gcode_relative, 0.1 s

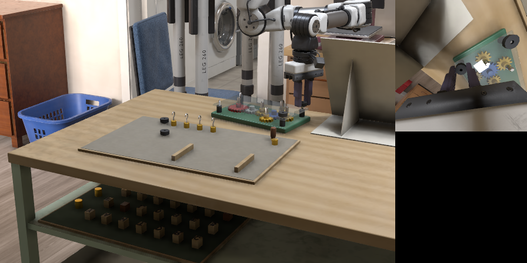R 714 -67 64, 1 0 -100, 23 -97 0, 25. Base. Camera 2338 -992 604, -89 33 -32, 35 94 -1

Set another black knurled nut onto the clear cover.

G91 G1 X0.0 Y0.0 Z0.0 A0.0 B0.0 C-1.0 S39.7
